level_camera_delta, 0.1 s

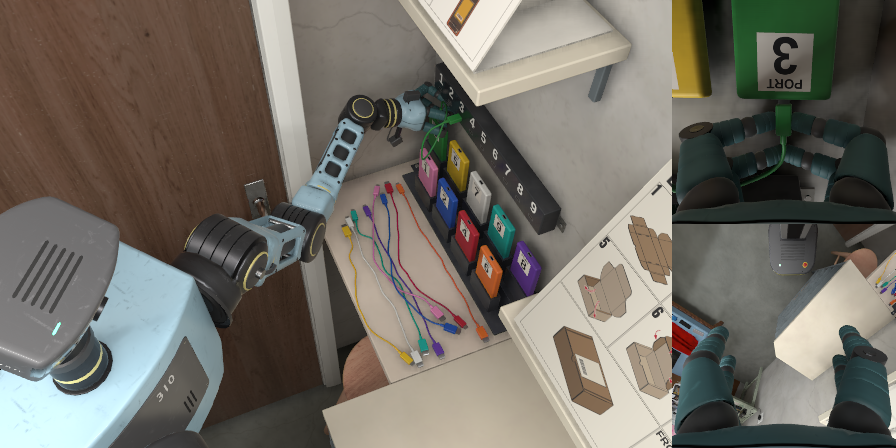R -131 676 118, 0 100 0, 49 0 87, 112, tips 19 -66 131, 19 66 131, -19 66 131, -19 -66 131. L 183 1010 1058, 90 26 34, -35 1 94, 6, tips 19 11 107, 19 -11 108, -19 -4 107, -19 5 106. Base. Camera 1240, -5 80 60, 100 6 0

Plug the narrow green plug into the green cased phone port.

R502500502500500500500 L500512500500500500494t500488491i500518484m500515486r500485485 B500500500
